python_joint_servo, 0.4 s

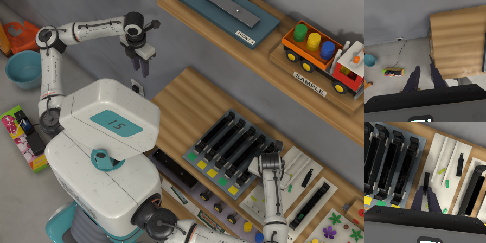R joints 103 69 -105 113 88 -77 32, 456 -321 20, 18 4 -98, 21 -98 0, 15. L joints 101 56 -82 104 100 -105 -129, 438 281 132, 0 0 -100, 3 -100 0, 35. Torso joints 246. Base. Camera -254 -656 1734, 35 37 -86, 70 -71 -2
right.servo_j([1.803, 1.200, -1.831, 1.975, 1.529, -1.336, 0.564])
right.gripper.move(0.015)
left.servo_j([1.757, 0.982, -1.423, 1.810, 1.751, -1.835, -2.249])
left.gripper.move(0.035)
torso.move(0.246)
base.move(0.000, 0.000, 0.000)

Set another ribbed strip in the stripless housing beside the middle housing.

right.servo_j([1.826, 1.201, -1.809, 1.973, 1.555, -1.373, 0.559])
right.gripper.move(0.010)
